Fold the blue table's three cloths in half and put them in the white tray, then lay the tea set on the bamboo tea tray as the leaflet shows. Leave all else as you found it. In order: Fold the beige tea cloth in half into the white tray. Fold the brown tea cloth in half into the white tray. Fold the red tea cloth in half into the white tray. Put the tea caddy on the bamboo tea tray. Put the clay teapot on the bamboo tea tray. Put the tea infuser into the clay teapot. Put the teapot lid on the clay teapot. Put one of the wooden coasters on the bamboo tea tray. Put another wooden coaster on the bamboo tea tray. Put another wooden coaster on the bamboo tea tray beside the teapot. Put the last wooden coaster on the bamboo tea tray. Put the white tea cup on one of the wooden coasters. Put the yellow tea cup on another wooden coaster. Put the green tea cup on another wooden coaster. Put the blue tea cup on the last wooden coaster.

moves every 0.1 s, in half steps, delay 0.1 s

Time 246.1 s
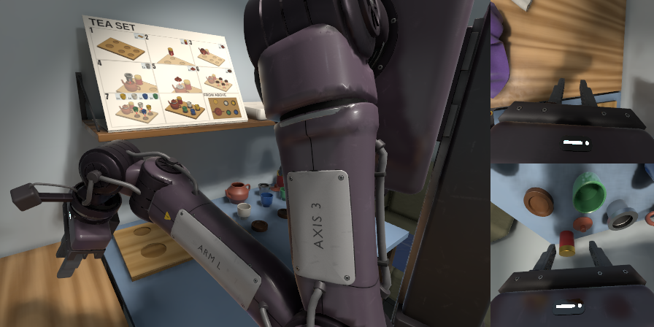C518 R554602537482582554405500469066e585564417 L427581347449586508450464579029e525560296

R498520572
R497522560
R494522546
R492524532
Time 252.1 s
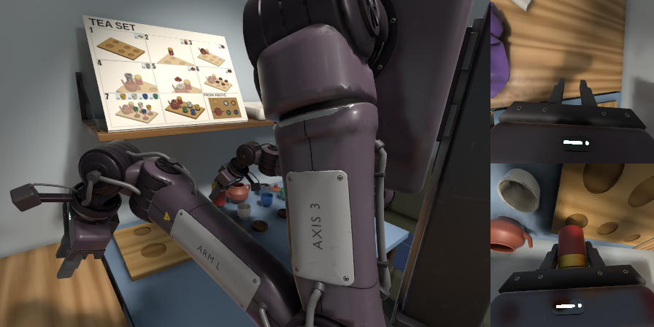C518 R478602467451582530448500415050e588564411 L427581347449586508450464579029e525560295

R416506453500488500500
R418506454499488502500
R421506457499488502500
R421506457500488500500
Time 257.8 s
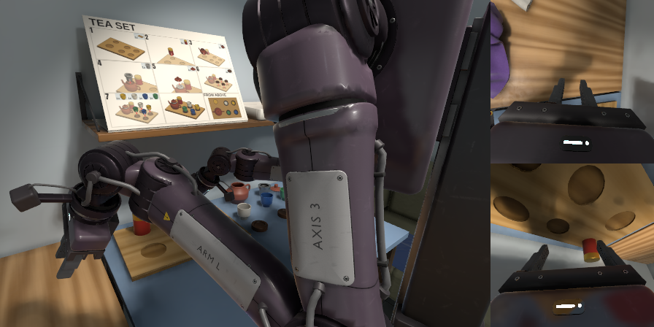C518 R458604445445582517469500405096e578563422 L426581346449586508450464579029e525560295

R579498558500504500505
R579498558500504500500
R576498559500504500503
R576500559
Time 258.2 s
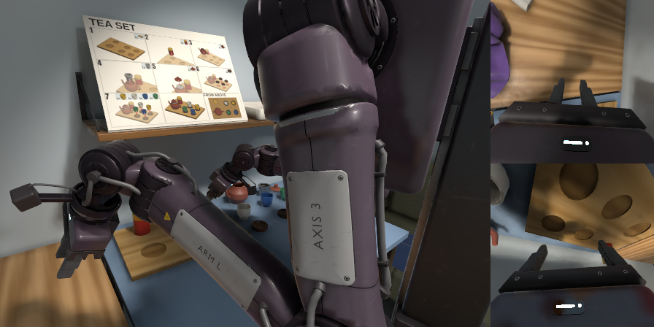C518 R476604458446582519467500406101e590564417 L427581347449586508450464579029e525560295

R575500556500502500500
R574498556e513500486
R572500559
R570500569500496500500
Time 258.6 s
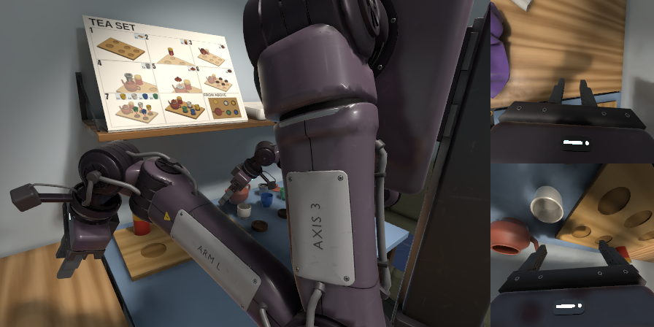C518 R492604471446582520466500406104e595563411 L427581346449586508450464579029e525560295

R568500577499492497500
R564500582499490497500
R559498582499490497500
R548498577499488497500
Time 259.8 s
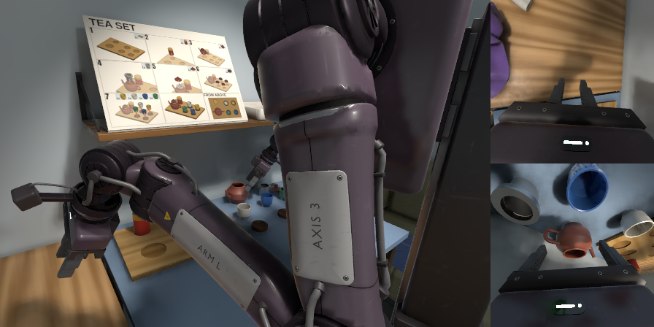C518 R507608508447585503493499400104e585557443 L427581347449586508450464579029e525560295

R496500498500498500500
hold
hold
hold
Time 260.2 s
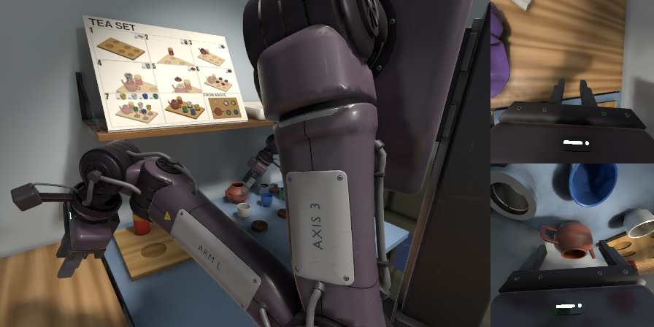C518 R505609508447585502496499400104e584556445 L427581347449586508450464579029e525560295

hold
R499498497
R498498495
hold
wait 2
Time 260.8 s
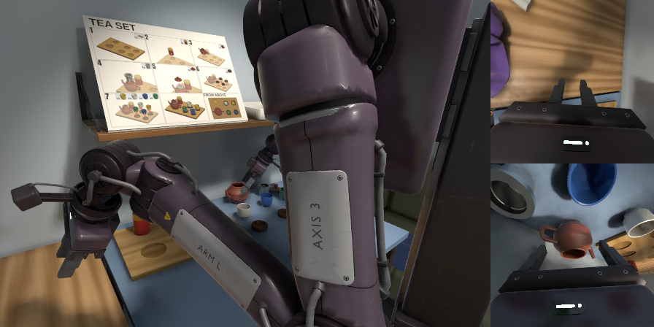C518 R505609508447585502496499400104e584556445 L427581347449586508450464579029e525560295

R498502499
R492508499
R488512497
R486516498
R484518497
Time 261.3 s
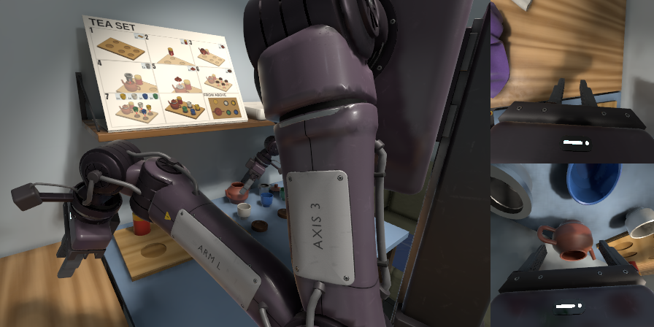C518 R503611508447585502496499400104e583556445 L427581347449586508450464579029e525560295

R484516497
R484516497503500499500
R484516497
R488514497
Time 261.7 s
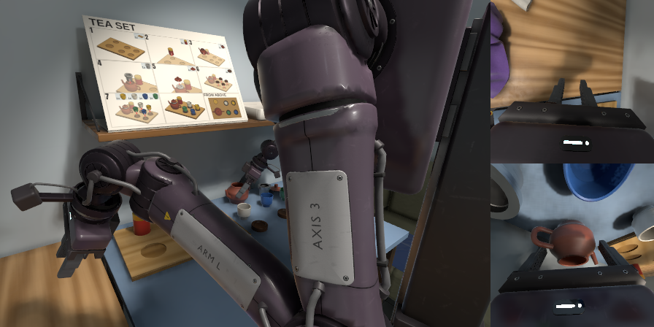C518 R499615508447585502496500400104e581556445 L427581347449586508450464579029e525560295

R491508496
R495504498
hold
R503498499
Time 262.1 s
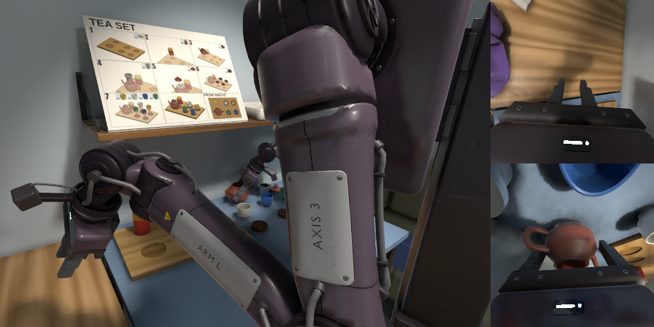C518 R497618508447585502496500400104e580556445 L427581347449586508450464579029e525560295

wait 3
R501498498500500500460
R501498498500500500460
R501498498500500500460
R501498498500500500460
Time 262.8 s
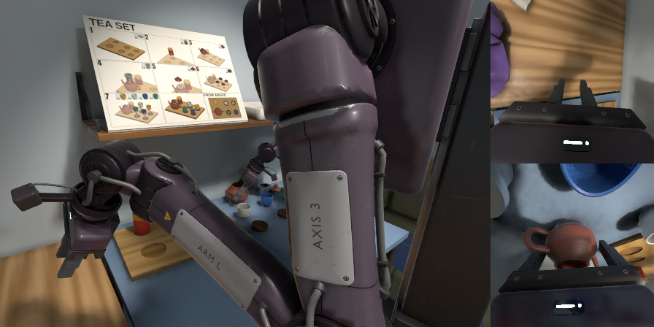C518 R497618508447585502496500400100e580556445 L427581347449586508450464579029e525560295

R502498496500500500490
R502498496500500500490
R502498496500500500490
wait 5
R501494498
R501488498
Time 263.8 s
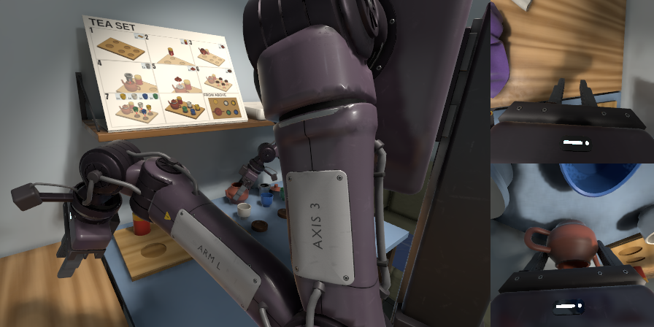C518 R497618508447585502496500400090e580556445 L427581347449586508450464579029e525560295

R500480500
R499474497e493500497
R491470485e489504491
R481470474
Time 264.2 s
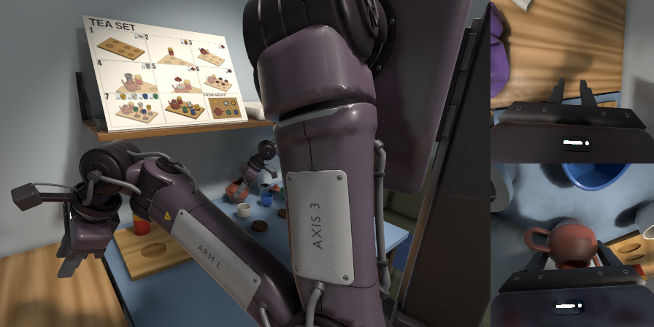C518 R497615508447585502496500400090e579556445 L427581347449586508450464579029e525560295

R474476466
R469484457
R461490449499502502500
R452494441499504502500
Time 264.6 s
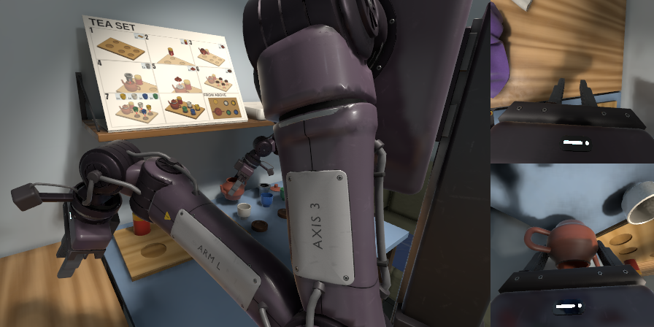C518 R491610501448585502496500400090e577558441 L427581347449586508450464579029e525560295

R448494435502506501500
R447494432502506501500
R448494430499506502500
R451496429499506502500
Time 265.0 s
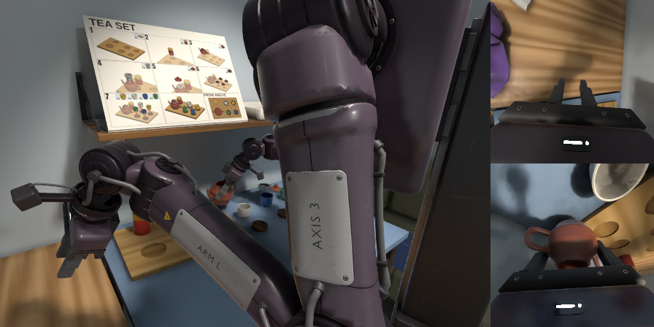C518 R480609487447585505492500400090e576561433 L427581347449586508450464579029e525560295

R455498429500506500500
R458498428500506500500
R462496425500506500500
R462496423502506501500
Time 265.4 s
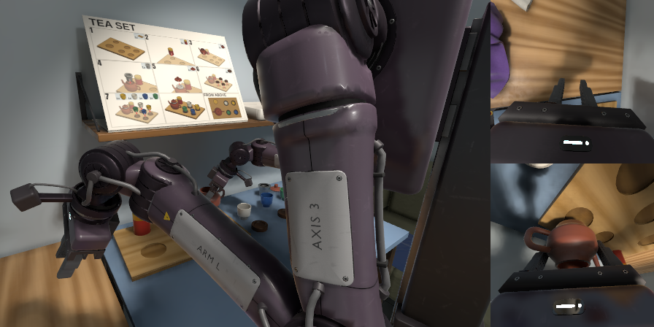C518 R469609471448585507487500401090e575562427 L427581347449586508450464579029e525560295

R465498422502506501500
R468498422499506502500
R467496423499506502500
R465496427500506500500
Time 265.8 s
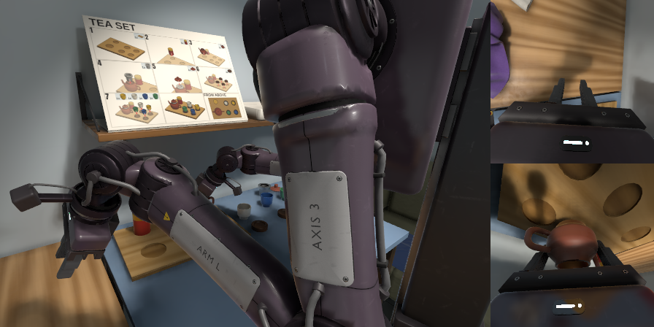C518 R461609454448585510482500402090e575563424 L427581347449586508450464579029e525560295

R466496430500504500500
R465498431500504500500
R463498431500504500500
R463498428500504500500
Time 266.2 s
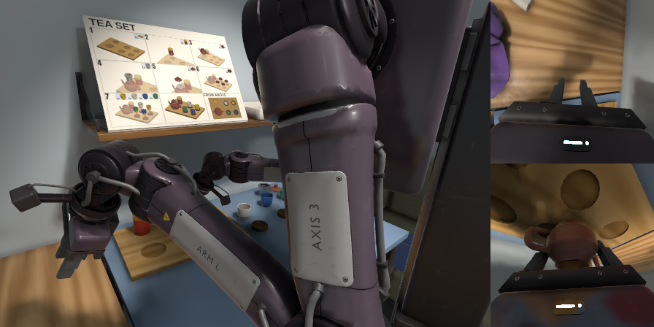C518 R452609438448585512478500402090e571562424 L427581346449586508450464579029e525560295

R464498433499504502500
R466498439499504502500
R471500447
R477500459500502500500
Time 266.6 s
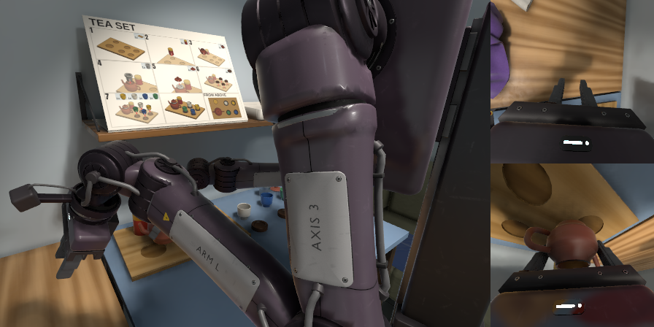C518 R444610423449585514474500403090e562561423 L426581346449586508450464579029e525560295

R486504474
R492508483
R497510492
R499508497
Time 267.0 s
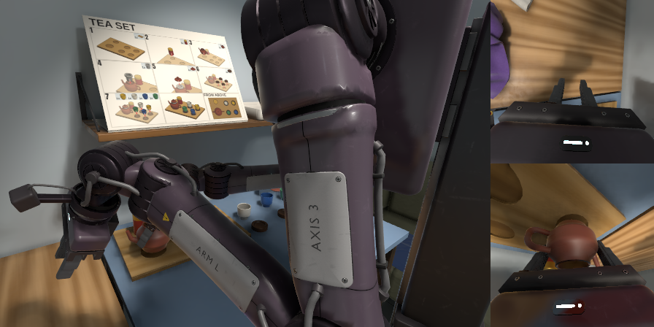C518 R439611416449585514474500404090e557560421 L426581346449586508450464579029e525560295

hold
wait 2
R504498500
hold
R506498501
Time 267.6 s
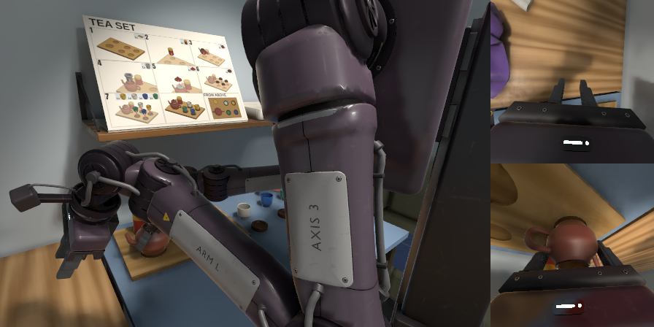C518 R439613416449585514474500404090e557559421 L426581346449586508450464579029e525560295

R505498502
hold
hold
R502498501
R502500501
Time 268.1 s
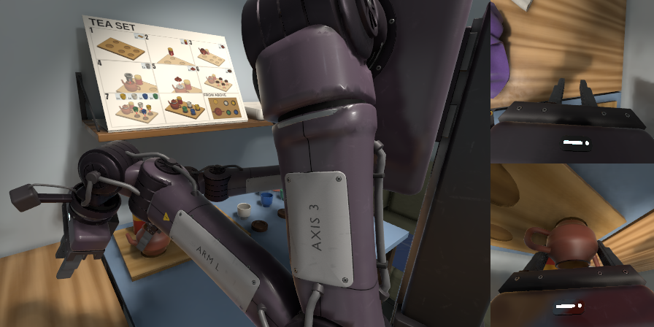C518 R439613416449585514474500404090e557560421 L426581346449586508450464579029e525560295

R502502501
R502502501
R502502501
R503504499
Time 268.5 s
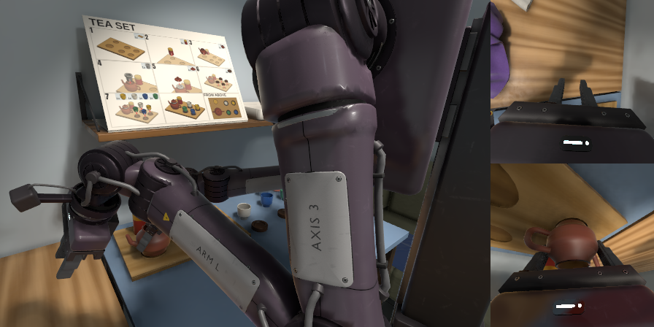C518 R439614416449585514474500404090e557559421 L426581346449586508450464579029e525560295

R503504499
R504504500
R504502502
R504502502
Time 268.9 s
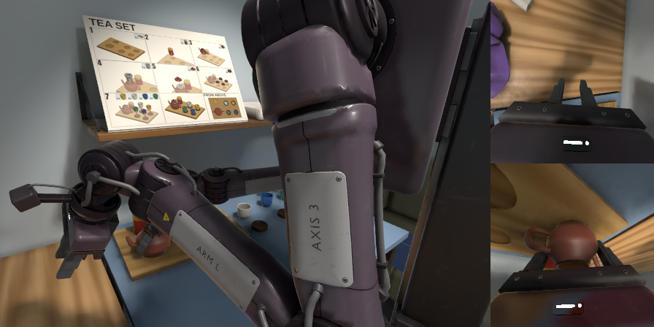C518 R439615416449585514474500404090e557559421 L426581346449586508450464579029e525560295

hold
hold
R504502502501500498516
hold
hold
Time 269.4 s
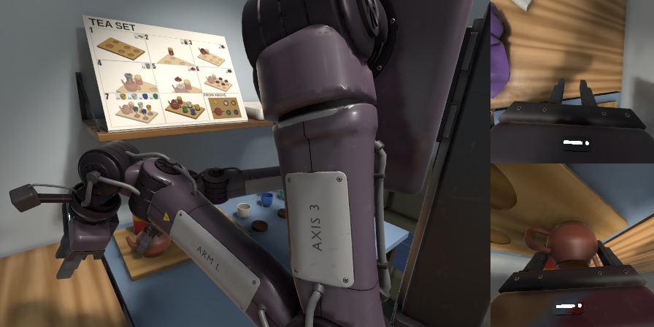C518 R439615416449585514474500404090e556559421 L427581346449586508450464579029e525560295

hold
hold
hold
hold
hold
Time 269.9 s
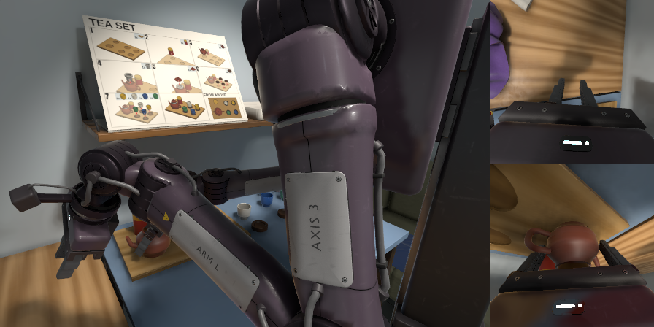C518 R439616416450585514474500404106e556559421 L426581346449586508450464579029e525560295

hold
hold
R500498500
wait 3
R504492500
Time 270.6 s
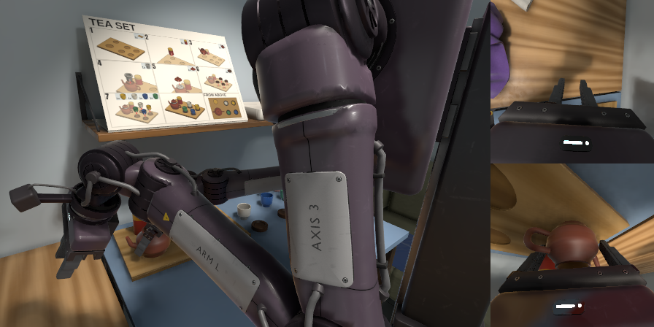C518 R439616416450585514474501404106e556559421 L426581346449586508450464579029e525560295

R507486499499500502500
R514480498
R520474496
R525470494
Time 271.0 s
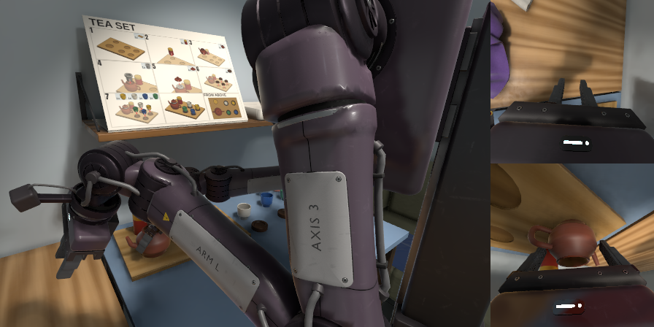C518 R441613416449585514474500404106e558560421 L426581346449586508450464579029e525560295

R529470494
R533468491
R535466490499502502495
R544464485499504502500
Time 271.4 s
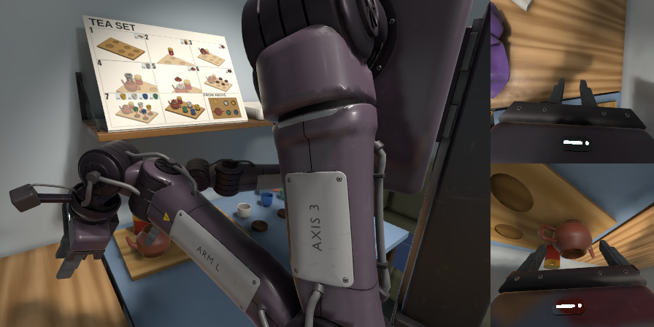C518 R447606414449585514474500404106e563561423 L427581346449586508450464579029e525560295

R552466486500506500492
R551478504501506498500
R547492526501508498495
R551496547501510498500
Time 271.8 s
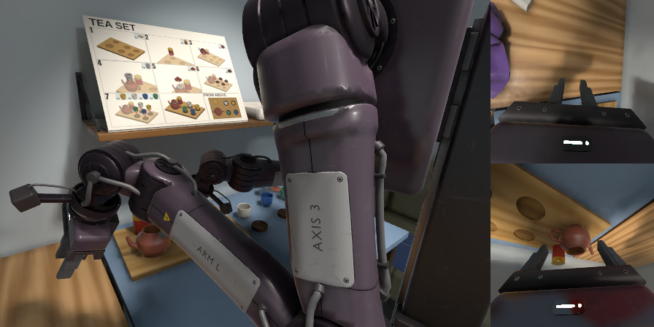C518 R458600413449585516469500405094e571562427 L427581346449586508450464579029e525560295

R558498561499510497497
R564500571499512497500
R568500577499514497496
R570500583499516497500
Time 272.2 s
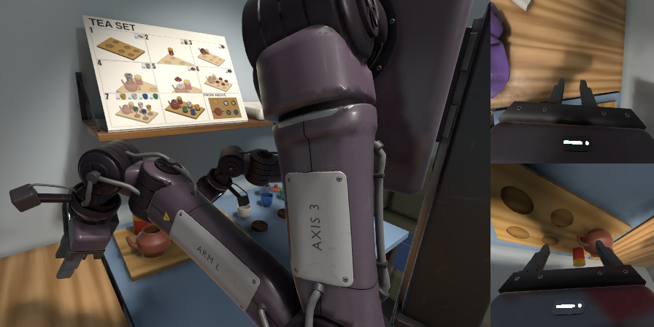C518 R471600428453586520461500408087e584562429 L426581347449586508450464579029e525560295

R570500583499516497500
R566500581500514496500
R563500579499514497496
R559500578499516497500
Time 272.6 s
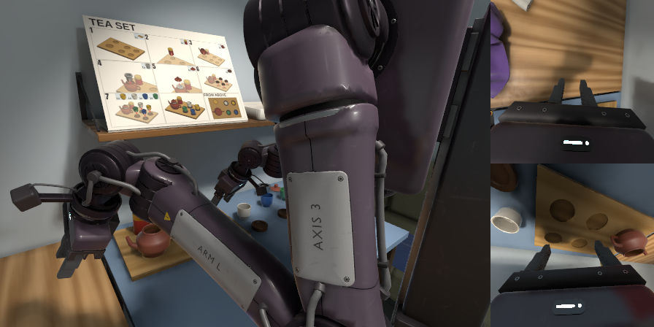C518 R486600446457587524451500413083e597562423 L427581347449586508450464579029e525560295

R560502576499516497500
R559502578499516497500
R559504578499518497496
R559504578499518497500
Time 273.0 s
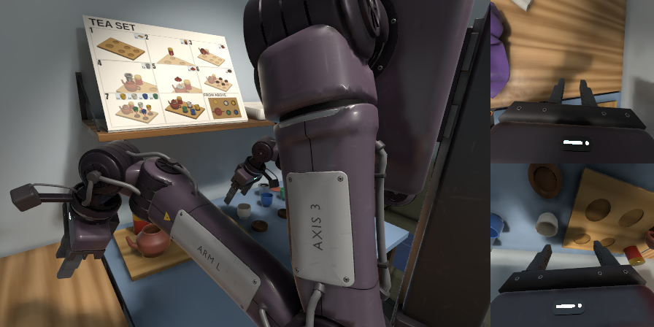C518 R499600463462588528440500420079e601562411 L427581347449586508450464579029e525560295

R558506579499516497500
R557506579500516500500
R555508578500518500496
R550508578499518497500
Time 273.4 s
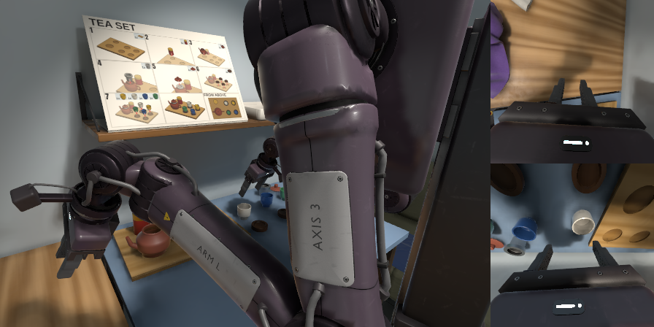C518 R511602481467589532431499428075e596563402 L427581347449586508450464579029e525560295

R548506577499516497500
R546506574499516497500
R540508571499516497500
R537508574500516500500
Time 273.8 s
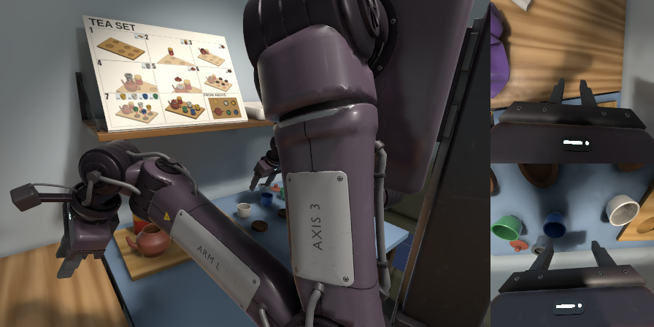C518 R522604498472590534422500437075e587564404 L427581347449586508450464579029e525560295

R535510578500516500497
R531510578499516497500
R524510573499514497500
R515512555500510500500
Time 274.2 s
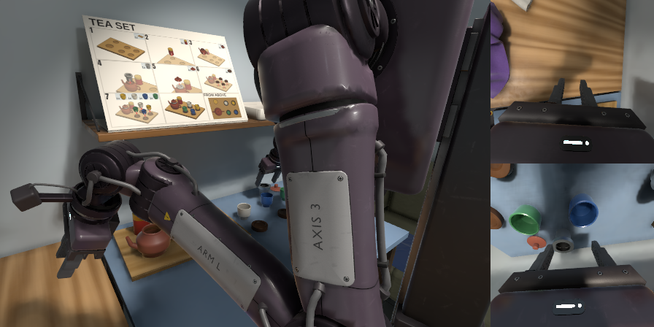C518 R528607515478590536415500447075e582565414 L427581347449586508450464579029e525560295

R503514537500506500497
R498514523
R495516515
R493518510502500501500
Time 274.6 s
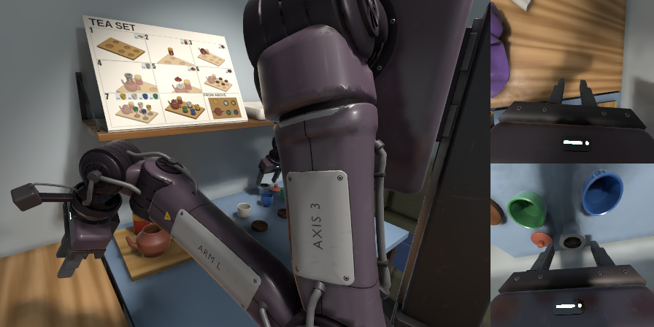C518 R529610523479591537413500451072e580564422 L427581347449586508450464579029e525560295

R494518508
R498516504
R500512500
hold
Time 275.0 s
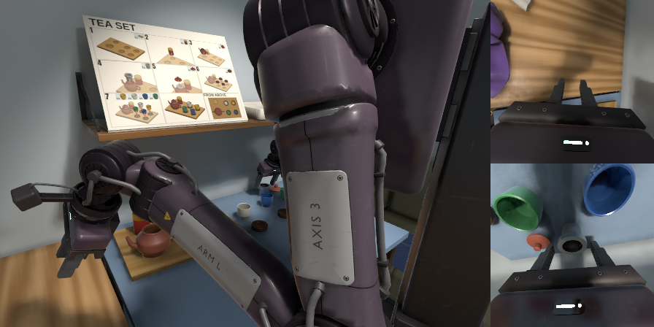C518 R528615525479591537413500451072e580563424 L427581347449586508450464579029e525560295

hold
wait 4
R499500497
hold
R501498498
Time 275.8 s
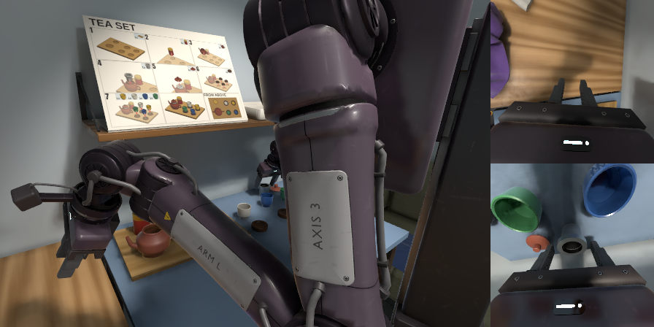C518 R528615525479590537413500451072e580563424 L427581347449586508450464579029e525560295

hold
R501498498500500500493
hold
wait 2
R503498499500500500493
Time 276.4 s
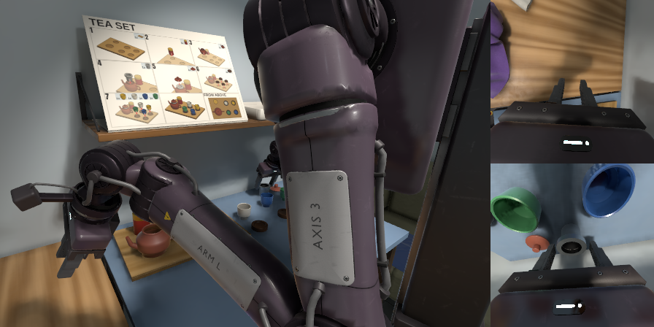C518 R527615525479590537413500451065e580563424 L427581347449586508450464579029e525560295

hold
R501498498500500500493
hold
hold
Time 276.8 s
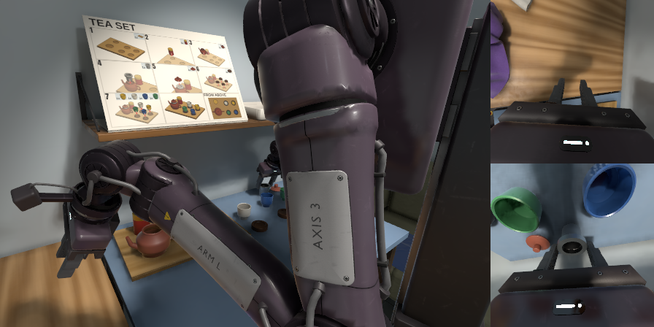C518 R528615525479591537413500451056e580563424 L427581347449586508450464579029e525560295

hold
R501498498500500500493e508498506
R501498498500500500504e515498511
Re518498515
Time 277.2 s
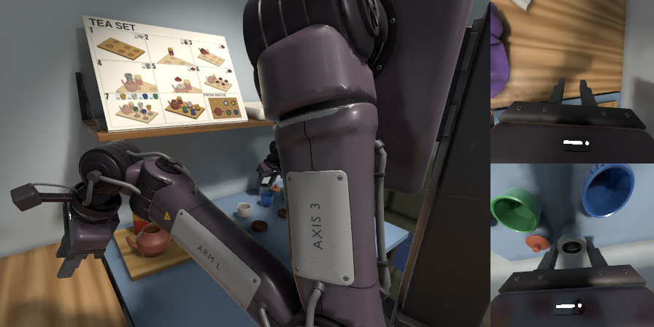C518 R527615525479591537413500451056e581563425 L427581347449586508450464579029e525560295

R503496499
R503490499
R499482497
R499478497
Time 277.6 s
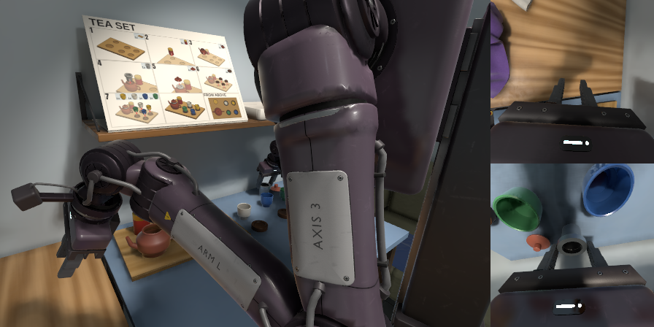C518 R528614525479591537413500451056e583563426 L427581347449586508450464579029e525560295

R489480491502496501500
R471486478500492500500
R449490462500486500500
R434492448500482500500
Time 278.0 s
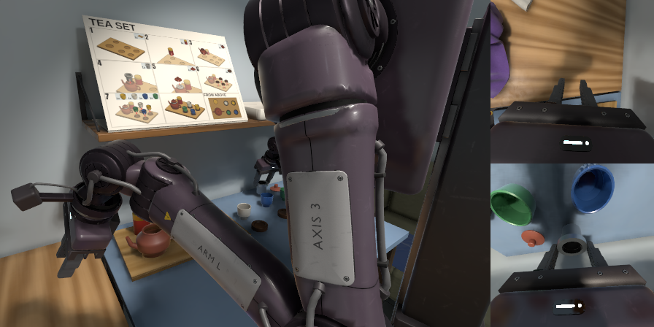C518 R523610522478591536415500447056e582563425 L427581347449586508450464579029e525560295

R426494440500480500500
R424492441499480502500
R428492441499480502500
R431494440500480500500
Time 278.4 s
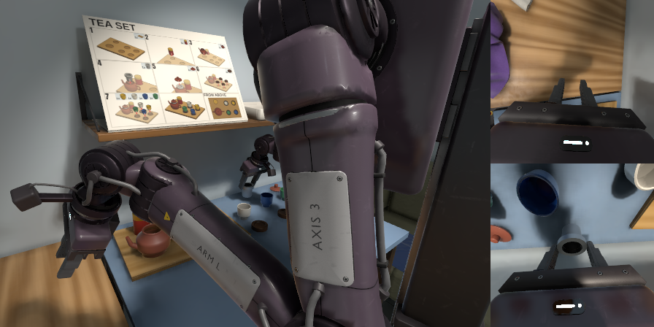C518 R506609509472591532424500435056e580564423 L427581347449586508450464579029e525560295

R431494435500482500500
R432494432499482502500
R434494428499480502500
R435492426500480500500
